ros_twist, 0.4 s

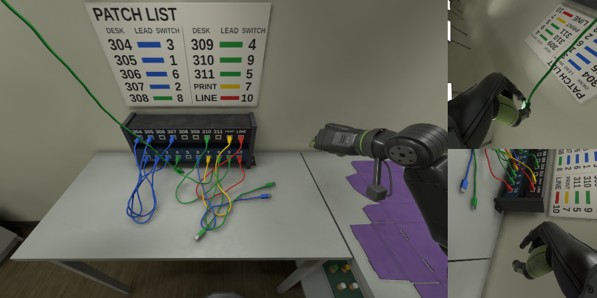R 494 -309 1006, 63 -33 -71, 46 89 0, 15, tips 15 26 124, 15 68 125, 6 43 75, -10 40 66, -21 39 60. L 425 311 1432, 97 22 8, -22 97 3, 2, tips 15 -34 124, 16 -57 126, 7 -45 63, -10 -43 56, -22 -42 51. Base. Head 0 42. Camera 106 -1 1350, 75 0 -67, 0 -100 0

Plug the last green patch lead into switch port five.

right_twist: {linear: {x: -0.001, y: 0.001, z: 0.001}, angular: {x: 0.00, y: 0.00, z: 0.00}}
right_gripper: {position: 0.015}
right_thumb: {thumb_x: 0.000, thumb_y: 0.000, thumb_z: 0.000}
right_index: {index_x: 0.000, index_y: 0.000, index_z: 0.000}
right_middle: {middle_x: 0.000, middle_y: 0.000, middle_z: 0.000}
right_ring: {ring_x: 0.000, ring_y: 0.000, ring_z: 0.000}
right_little: {little_x: 0.000, little_y: 0.000, little_z: 0.000}
left_twist: {linear: {x: -0.002, y: 0.000, z: 0.002}, angular: {x: 0.00, y: -0.01, z: 0.00}}
left_gripper: {position: 0.000}
left_thumb: {thumb_x: 0.000, thumb_y: 0.000, thumb_z: 0.000}
left_index: {index_x: 0.000, index_y: 0.000, index_z: 0.000}
left_middle: {middle_x: 0.000, middle_y: 0.000, middle_z: 0.000}
left_ring: {ring_x: 0.000, ring_y: 0.000, ring_z: 0.000}
left_little: {little_x: 0.000, little_y: 0.000, little_z: 0.000}
cmd_vel: {linear: {x: 0.000, y: 0.000}, angular: {z: 0.000}}
head: {pan: 0.00, tilt: 0.00}
